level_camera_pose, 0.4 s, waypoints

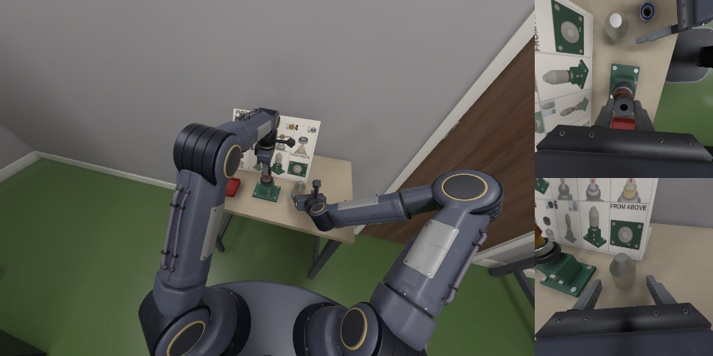R 155 626 465, -9 56 83, 99 0 11, 80. L -3 527 519, 0 100 0, -23 0 -97, 34. Base. Head 7 48. Camera 691, 0 75 66, 100 0 0
R539657366491556583599500511080 L499632380500600500477500403034 B500500500 E500500

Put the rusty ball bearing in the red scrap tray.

R534645365486558580598500518080 L495620382499599511477510403023
